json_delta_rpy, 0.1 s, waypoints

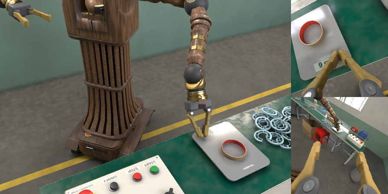R 400 -95 279, 22 95 -23, 97 -19 15, 100. L 565 633 34, 46 32 -82, 57 -82 0, 0. Camera 1258 651 709, -75 -25 -61, -32 95 1

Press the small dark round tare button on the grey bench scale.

{"right": {"position": {"x": 0.8, "y": 0.8, "z": -0.2}, "rotation": {"roll": -0.1, "pitch": 0.0, "yaw": -0.1}}, "left": {"position": {"x": -5.3, "y": -2.8, "z": 34.1}, "rotation": {"roll": 0.1, "pitch": -0.3, "yaw": -0.2}}}
